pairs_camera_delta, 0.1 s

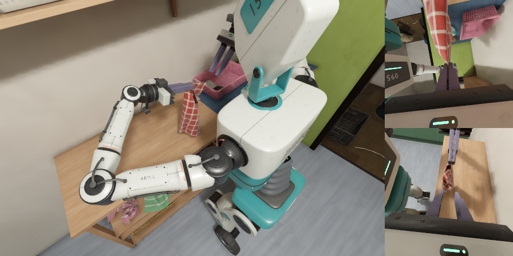R 103 -257 780, -46 81 36, -57 -59 57, 33. L -11 -180 738, 78 -28 56, -60 -59 54, 2. Base. Camera 773, -9 -66 -75

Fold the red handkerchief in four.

R: position x=-13 y=+11 z=-8 rotation rx=-4.7 ry=-3.8 rz=+5.2 grip=-5 | L: grip=-2 | base forward=+0 left=+0 turn_left=+0.0
